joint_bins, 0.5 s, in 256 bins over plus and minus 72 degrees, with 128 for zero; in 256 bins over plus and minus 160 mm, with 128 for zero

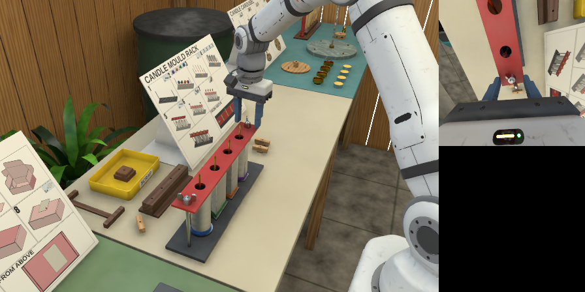R joints 34 38 90 0 52 -123, 551 -326 162, 0 0 -100, 100 -2 0, 49. Torso joints 545. Base. Camera 150 509 686, 42 -72 -55, -86 -51 1

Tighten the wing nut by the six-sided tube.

128 128 128 128 128 128 9 128 128 128 128
